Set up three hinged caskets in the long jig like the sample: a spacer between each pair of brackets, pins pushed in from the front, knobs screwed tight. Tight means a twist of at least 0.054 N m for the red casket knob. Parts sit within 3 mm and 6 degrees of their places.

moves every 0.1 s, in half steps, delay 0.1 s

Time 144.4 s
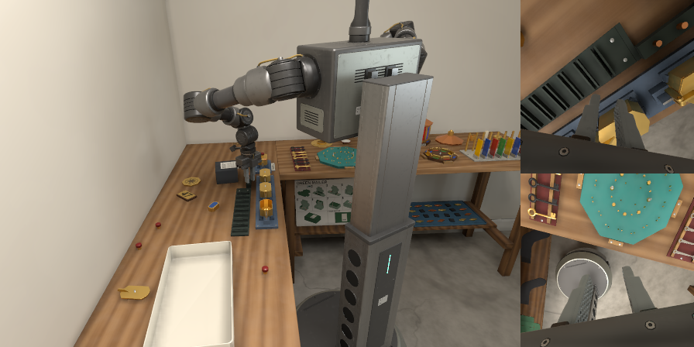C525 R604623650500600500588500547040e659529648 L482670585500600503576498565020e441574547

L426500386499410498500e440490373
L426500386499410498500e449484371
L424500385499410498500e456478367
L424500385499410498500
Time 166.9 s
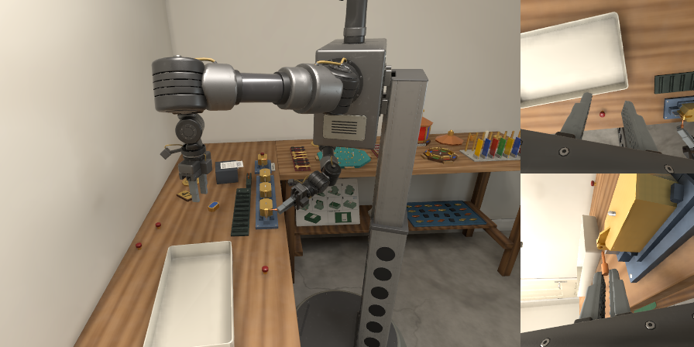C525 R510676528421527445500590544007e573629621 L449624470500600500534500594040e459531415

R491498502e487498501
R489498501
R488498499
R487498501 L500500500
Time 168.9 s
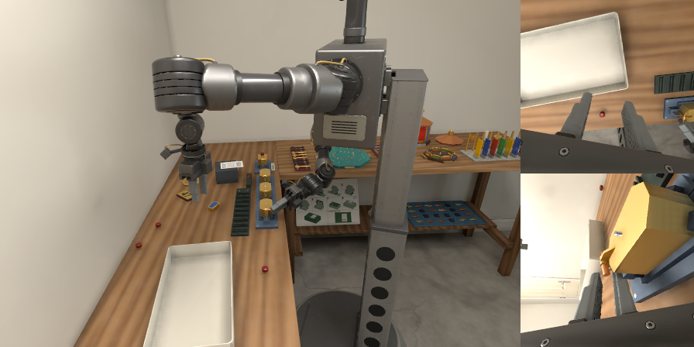C525 R503676529420521444493590544015e568629620 L449624470500600500534500594040e459531415

R516502500
R521500499
R532498504498502499500
R555498512495502495500
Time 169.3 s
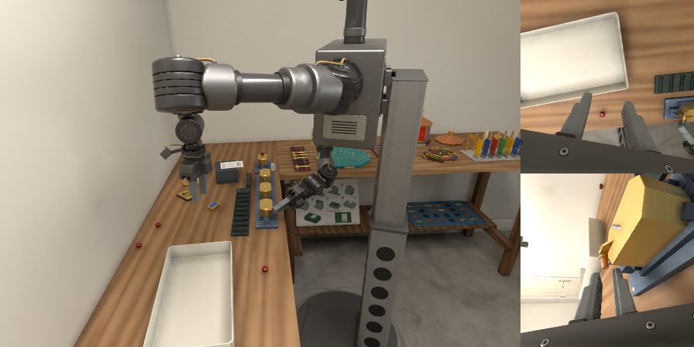C525 R506676529420521444494590544015e570629620 L449624470500600500534500594040e459531415

R571496531489504485500
R572492558479508470500e544472563
R546488586468514455507
R507484607461518444500
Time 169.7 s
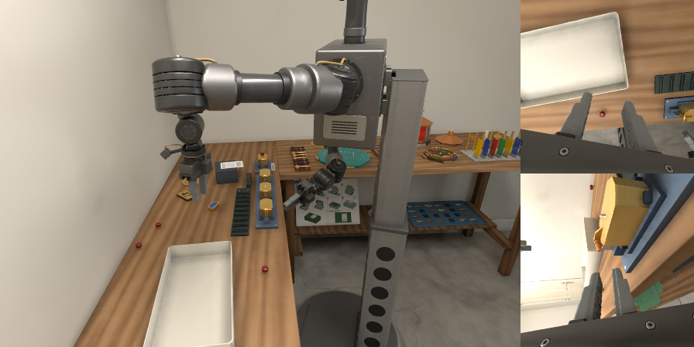C525 R519675536421527445507593535015e578628626 L449624470500600501534499594040e459531415

R471482619458522439500
R443482624458526438500e473406603
R431482625459530436500e463400596
R424480625460534438500e459396585
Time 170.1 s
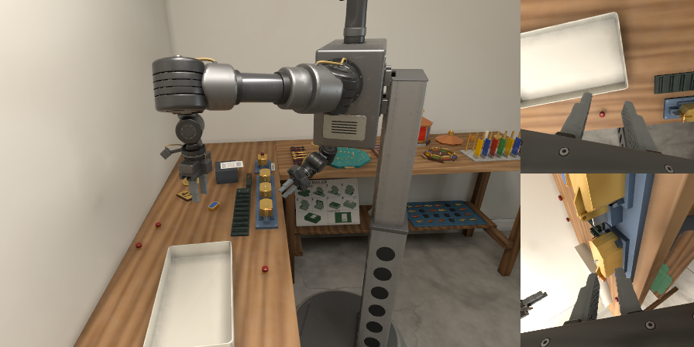C525 R513672558426543447546588506022e578614645 L449624470500600500534500594040e459531415

R424480625460536438500
R426480627462540439500
R426480627464542439500
R428482626466546440500
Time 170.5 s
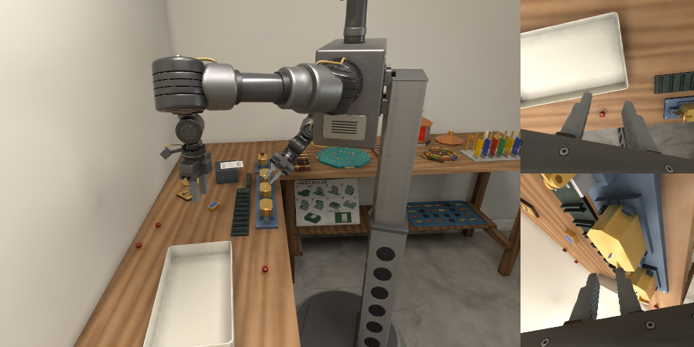C525 R499668582434558451574561472022e571594660 L449624470500600500534500594040e459531415

R427482624468548440500
R427484624470550441500e457428522
R433494617475548446500
R440514604479546453500
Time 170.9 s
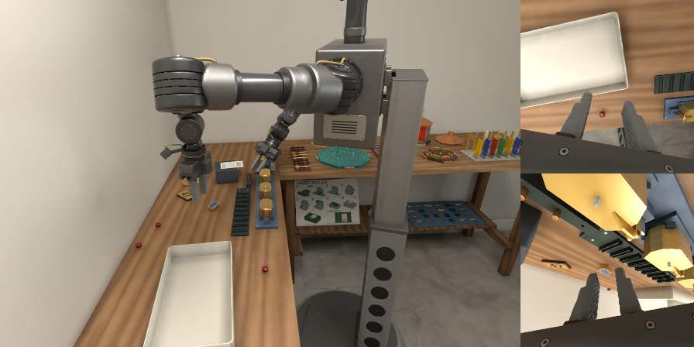C525 R485665605445571457577523440022e566580666 L449624470500600500534500594040e459531415

R454536581485536463500
R472552551490524477500
R488554524495512488500
R498542508
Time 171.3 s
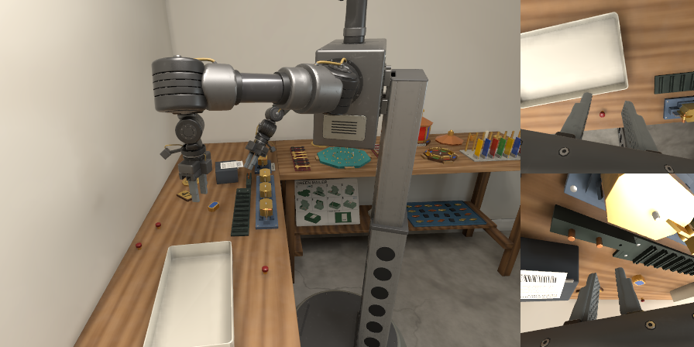C525 R477672619452578460565501424022e558577664 L449624470500600500534500594040e459531415

R499522504
R500508500
R501502498
hold
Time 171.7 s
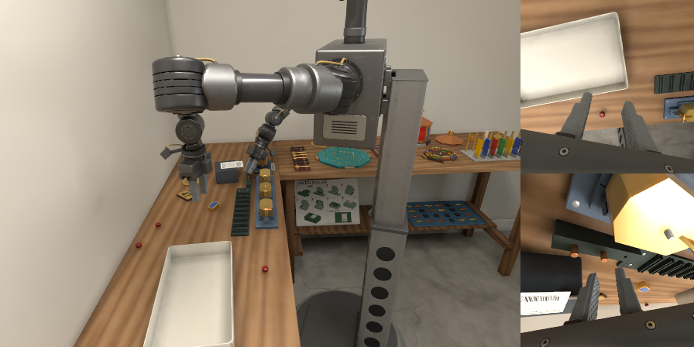C525 R477676619452579460564500423022e556581663 L449624470500600500534500594040e459531415

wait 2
R500502500
R498510499
R499522498
R499526498
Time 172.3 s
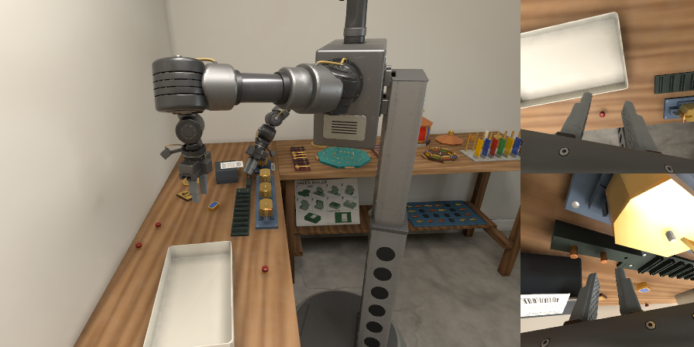C525 R477677619452579461564500423022e556581662 L449624470500600500534500594040e459531415

R500526500500500500478
R500516500
hold
R500500500
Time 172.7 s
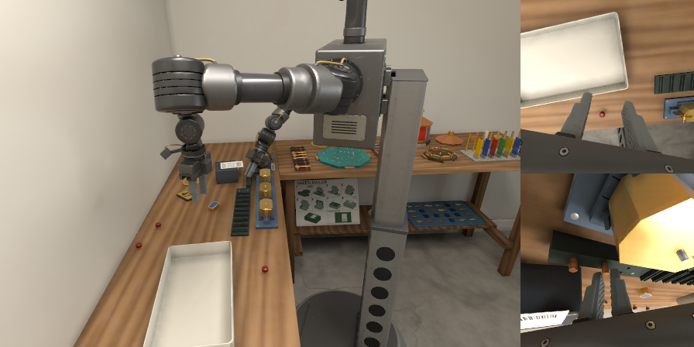C525 R477681619452579460564500423008e555584660 L449624470500600500534500594040e459531415

hold
R500490500
R500476500
R500452500
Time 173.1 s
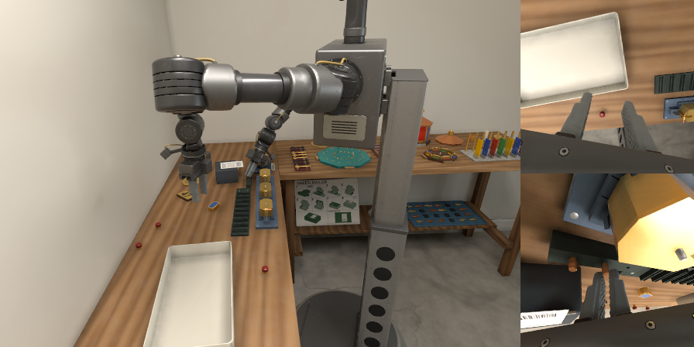C525 R477681619452579460564500423007e555584661 L449624470500600500534500594040e459531415

R503438497501498502500e511458521
R512444487504490509500
R522462473508480517500
R539484452515466531500
